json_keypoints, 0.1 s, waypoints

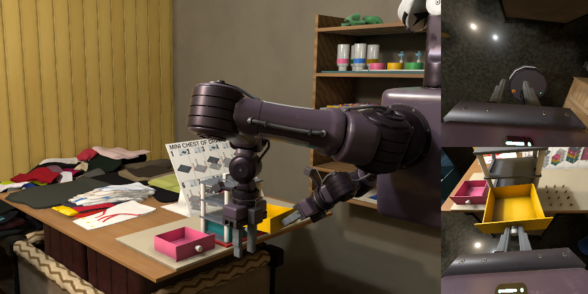R 483 -57 110, 77 9 -63, 11 -99 0, 16. L 411 214 116, 0 0 -100, 0 -100 0, 36. Base. Camera -321 1008 554, 71 -69 -17, -70 -72 0
{"right": {"points": [390.4, -67.9, 185.3, 481.1, -39.2, 109.8, 485.2, -75.3, 109.8]}, "left": {"points": [411.3, 214.2, 235.6, 410.9, 186.1, 115.6, 411.0, 242.5, 115.7]}, "base": [0.0, 0.0, 0.000]}

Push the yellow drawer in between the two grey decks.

{"right": {"points": [417.2, -66.5, 186.3, 508.6, -46.1, 110.7, 510.9, -66.0, 110.7]}, "left": {"points": [411.2, 214.7, 235.5, 411.3, 186.4, 115.6, 410.8, 242.7, 115.5]}, "base": [0.5, 0.0, 0.000]}
